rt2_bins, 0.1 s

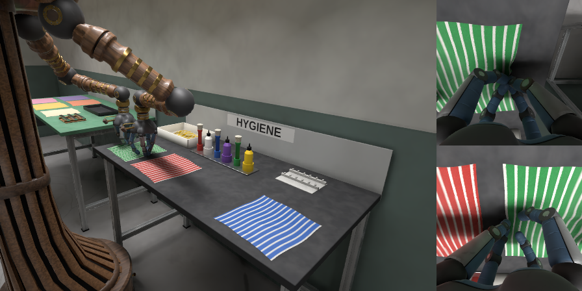R 446 -37 23, 0 -1 -100, 71 70 0, 23, tips 0 -9 183, 40 0 179, 0 33 179, -11 0 184. L 446 180 19, 0 1 -100, -71 71 0, 0, tips 0 4 179, 15 0 172, 2 -10 173, -10 -4 180. Base. Camera -206 -1243 529, 66 67 -33, 72 -70 2

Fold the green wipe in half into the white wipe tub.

0 128 128 128 128 128 128 255 128 133 125 122 128 125 128 122 125 135 128 124 128 128 128 128 128 128 255 128 128 128 128 128 128 128 128 128 128 128 128 128 128 128
